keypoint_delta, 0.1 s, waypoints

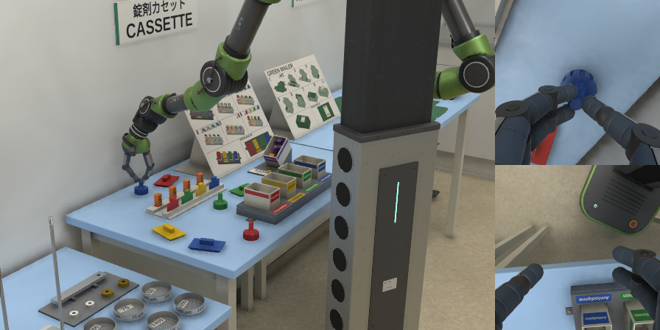R 398 706 2050, -1 100 -1, -55 -1 -84, 68, tips 0 -43 145, 12 42 147, -12 42 147. L -346 804 2051, 6 100 0, -99 6 10, 5, tips 0 13 146, 12 -9 147, -12 -9 147. Base. Camera 860, 0 35 94, 100 0 0

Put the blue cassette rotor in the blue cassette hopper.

R497500500501499497506500505t500500500i500501500m500501500 L549462508505500501495500502t500494498i500503498m500504498 B500501500
